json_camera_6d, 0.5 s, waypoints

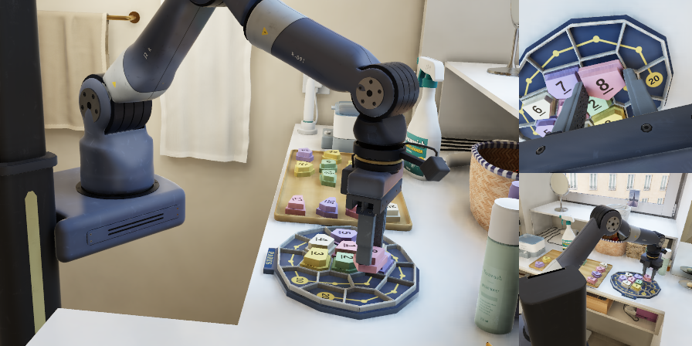R 155 106 866, -4 96 29, -45 25 -86, 43. Base. Camera 414, 4 -96 -29
{"arm": {"position": [0.155, 0.106, 0.866], "rotation": [0.894, 0.161, -0.418, -0.446, 0.246, -0.861], "gripper": 0.043}, "base": [0.000, 0.000, 0.000]}

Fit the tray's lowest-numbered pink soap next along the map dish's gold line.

{"arm": {"position": [0.155, 0.105, 0.868], "rotation": [0.894, 0.161, -0.418, -0.446, 0.246, -0.861], "gripper": 0.038}, "base": [0.000, 0.000, 0.000]}
